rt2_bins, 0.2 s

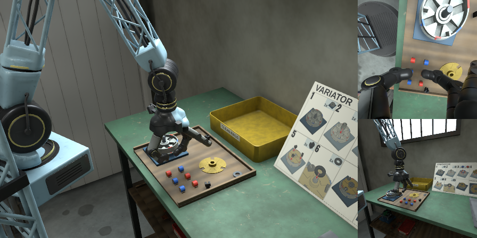R 388 -230 81, 0 2 -100, 96 -29 0, 19, tips 0 -23 158, 30 125 157, 0 19 160, -30 125 157. Camera -338 -911 759, 66 58 -48, 62 -78 -9

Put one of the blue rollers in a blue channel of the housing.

0 113 109 117 126 128 112 227 128 129 128 128 129 127 128 128 129 128 129 127
